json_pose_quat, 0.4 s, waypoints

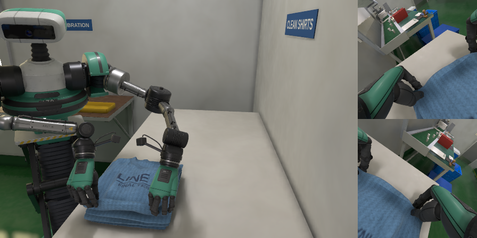R 491 74 70, -2 17 -98, 84 -53 -11, 1, tips 17 38 126, 22 54 127, 7 53 127, -13 47 122, -27 49 109. L 611 230 68, -17 -4 -99, -76 64 10, 1, tips 17 -36 125, 21 -52 126, 9 -52 126, -13 -48 122, -28 -48 110. Base. Camera 1248 -29 589, -84 44 -32, 47 88 0
{"right": {"position": [0.491, 0.074, 0.070], "rotation": [0.081, -0.875, -0.476, -0.033], "gripper": 0.001, "thumb": [0.017, 0.038, 0.126], "index": [0.022, 0.054, 0.127], "middle": [0.007, 0.053, 0.127], "ring": [-0.013, 0.047, 0.122], "little": [-0.027, 0.049, 0.109]}, "left": {"position": [0.611, 0.230, 0.068], "rotation": [0.084, 0.421, -0.903, -0.017], "gripper": 0.001, "thumb": [0.017, -0.036, 0.125], "index": [0.021, -0.052, 0.126], "middle": [0.009, -0.052, 0.126], "ring": [-0.013, -0.048, 0.122], "little": [-0.028, -0.048, 0.110]}, "base": [0.000, 0.000, 0.000]}

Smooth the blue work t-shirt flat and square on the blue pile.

{"right": {"position": [0.496, 0.071, 0.064], "rotation": [0.149, -0.871, -0.468, 0.006], "gripper": 0.029, "thumb": [0.015, 0.019, 0.125], "index": [0.021, 0.075, 0.126], "middle": [0.005, 0.075, 0.126], "ring": [-0.013, 0.080, 0.123], "little": [-0.029, 0.076, 0.109]}, "left": {"position": [0.616, 0.226, 0.060], "rotation": [0.118, 0.419, -0.896, -0.088], "gripper": 0.030, "thumb": [0.015, -0.018, 0.125], "index": [0.021, -0.076, 0.126], "middle": [0.004, -0.074, 0.127], "ring": [-0.014, -0.075, 0.122], "little": [-0.029, -0.076, 0.110]}}
